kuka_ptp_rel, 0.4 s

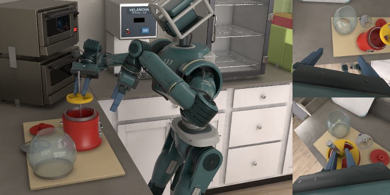R joints 78 29 -59 109 -106 80 20, 480 1 1151, 37 52 -77, 82 -58 0, 25. L joints 91 67 -55 127 -87 100 45, 397 253 1192, 41 -11 -90, -25 -97 0, 110. Torso joints 448. Base. Camera 692 1490 1672, -30 -89 -34, -95 31 2

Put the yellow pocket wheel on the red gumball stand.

R: PTP_REL {A1 -8.21, A2 2.23, A3 -4.27, A4 2.15, A5 -7.59, A6 -6.74, A7 -0.94}
R: GRIP(0.0)
